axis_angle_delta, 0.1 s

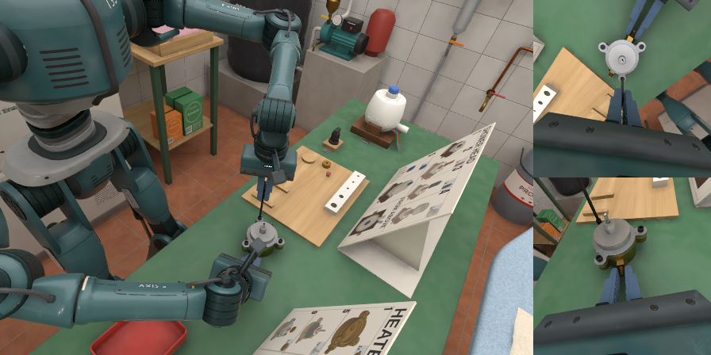R 495 -10 18, -10 79 -60, 99 13 0, 11. L 457 90 128, 0 1 -100, -92 -38 0, 4. Base. Camera 640 -383 652, -26 68 -68, 88 46 12

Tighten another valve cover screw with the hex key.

right position: 0.0 0.0 0.0; rotation: -0.54 -0.64 0.54 0.1; gripper: 0.0
left position: 0.1 0.0 0.0; rotation: 0.01 0.01 -1.00 30.4; gripper: 0.0
